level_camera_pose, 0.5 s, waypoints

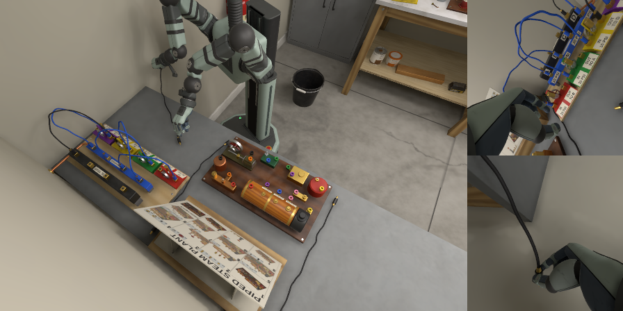R -450 920 1144, -6 76 65, -100 0 -9, 2, tips 13 29 105, 13 50 106, 6 38 53, -9 37 47. L -253 843 631, 6 96 -29, 60 20 78, 14, tips 13 -21 104, 13 -58 105, 5 -36 62, -9 -33 55. Base. Camera 994, -4 86 52, 100 5 0
R388730536494576565400500491002t500500500i500500500m500500500r500500500 L437711408506596471560520578014t500500500i500500500m500500500r500500500 B500500500

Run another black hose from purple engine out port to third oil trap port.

R391730528491576564401500486000t502514495i502486495 L437711408506596471560519578013t500501500i499500500m500500501 B508487471
